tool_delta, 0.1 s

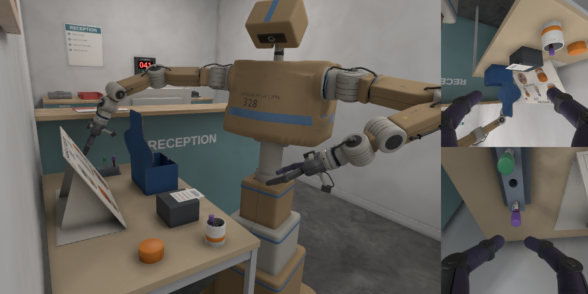R -594 370 1181, -43 89 -18, 38 0 -92, 25, tips 0 -21 146, 0 20 147. L 178 294 764, -78 50 38, -44 -1 -90, 84, tips 0 51 146, 0 -50 146. Base. Camera 494, 1 26 96, 100 -4 0

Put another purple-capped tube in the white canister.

R500502500500500500499t500500500i500500500 L500500500500500500499t500500500i500500500 B500500500
